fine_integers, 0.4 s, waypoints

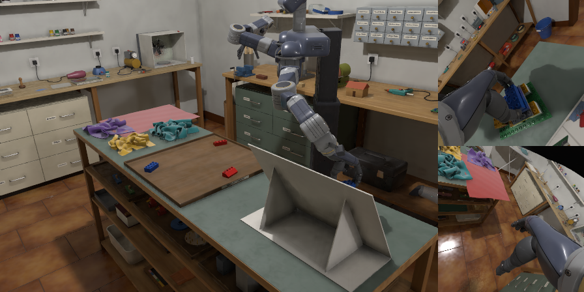R 302 -497 311, 0 0 -100, 100 0 0, 96, tips 15 -12 123, 21 106 124, 4 106 125, -13 107 122, -28 104 102. L -76 766 107, 0 0 -100, 92 39 0, 58, tips 15 -11 124, 24 -83 125, 6 -84 125, -10 -42 56, -22 -42 51. Base. Camera 171 1853 707, 14 -91 -39, -99 -13 -5
30237,-49736,31122,22221,22205,9,9600,1497,-1205,12306,2111,10566,12424,395,10633,12532,-1254,10669,12162,-2814,10436,10222,-7626,76627,10698,17403,26141,-60,5768,1539,-1081,12436,2403,-8345,12535,615,-8351,12515,-999,-4218,5606,-2190,-4205,5090,0,0,0

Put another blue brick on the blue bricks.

30249,-49750,31112,22231,22215,29,9600,1492,-1200,12307,2112,10562,12425,393,10631,12533,-1256,10666,12164,-2815,10434,10224,-7621,76551,10470,17412,26131,-71,4282,1720,-4054,11852,2287,-6803,12355,635,-6804,12212,-1048,-4169,5666,-2154,-4206,5077,-4,1,1
